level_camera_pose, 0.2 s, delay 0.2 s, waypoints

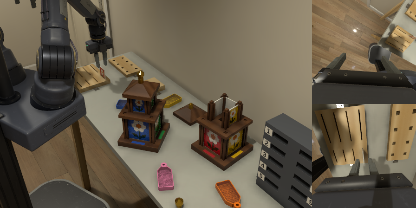R -283 794 1538, 0 100 0, 85 0 53, 26. L -636 551 1711, 0 100 0, 82 0 -57, 110. Base. Camera 885, -2 56 83, 100 4 0
R429698635500600500585500553026 L341638678500600500582500443110 B500500500

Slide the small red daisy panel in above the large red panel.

R429702635500600499585500553026
